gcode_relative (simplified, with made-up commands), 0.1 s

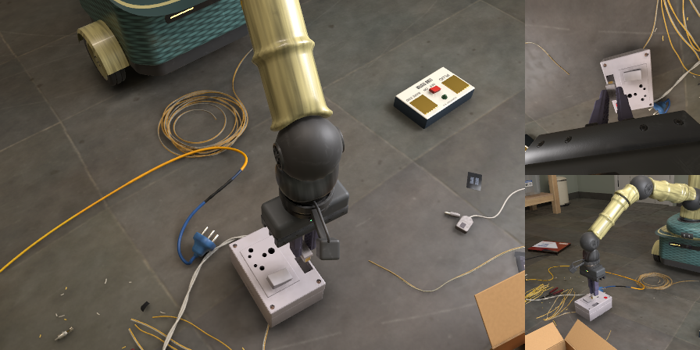R 673 -172 124, -1 0 -100, -14 -99 0, 14. Camera 950 -416 776, -51 33 -79, 59 80 -4

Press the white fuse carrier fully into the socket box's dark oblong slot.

G91 G1 X1.6 Y1.1 Z-10.0 A0.0 B0.0 C0.4 S0.0
